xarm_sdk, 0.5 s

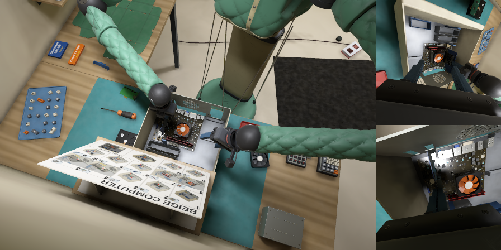R 618 -60 117, -1 1 -100, -33 94 1, 1. L 632 194 246, 15 -55 -82, 21 -79 57, 68. Base. Camera 901 297 1138, -28 -23 -93, -60 80 -1
right.set_servo_cartesian([617.9, -60.5, 116.7, 179.5, -0.6, -160.6])
right.set_gripper_position(7)
left.set_servo_cartesian([632.4, 194.4, 246.3, 145.0, -0.4, 14.9])
left.set_gripper_position(527)
base.move(0.0, 0.0, 0.0)

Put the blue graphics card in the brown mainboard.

right.set_servo_cartesian([616.7, -60.9, 109.2, 179.5, -0.7, -160.2])
right.set_gripper_position(0)
left.set_servo_cartesian([632.4, 194.4, 246.1, 145.0, -0.3, 14.9])
